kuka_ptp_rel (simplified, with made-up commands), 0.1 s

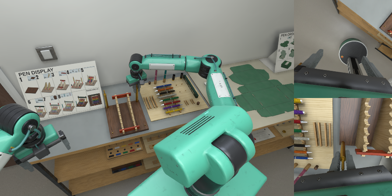R joints 96 41 -98 88 94 -86 -125, 655 -247 128, 0 0 -100, 15 99 0, 15. L joints 121 62 -91 122 -63 104 -116, 426 282 331, 0 0 -100, 0 -100 0, 110. Torso joints 595. Camera 45 201 915, 50 -44 -75, -63 -78 4

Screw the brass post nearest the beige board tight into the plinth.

R: PTP_REL {A1 0.00, A2 0.03, A3 -0.09, A4 0.03, A5 0.00, A6 0.13, A7 11.00}
R: GRIP(0.4)
L: PTP_REL {A1 -0.05, A2 0.03, A3 -0.03, A4 0.05, A5 -0.06, A6 -0.05, A7 0.00}
